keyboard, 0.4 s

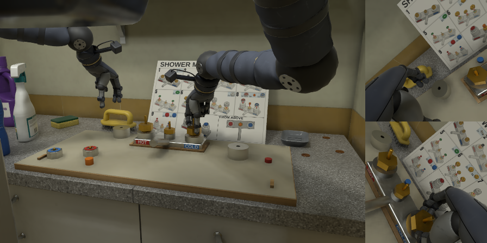R 32 253 879, -1 100 0, -22 0 98, 35, tips 14 21 124, 24 70 126, 6 71 126, -9 41 57, -21 40 52. L -235 180 940, 0 100 0, -31 0 -95, 72, tips 15 -3 124, 24 -90 125, 6 -90 125, -10 -40 66, -22 -39 59. Camera 335, 0 26 97, 100 1 0

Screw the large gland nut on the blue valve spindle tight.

R> f1 s1 k1 e19 x15 ring -1 1 0 little -1 2 -2
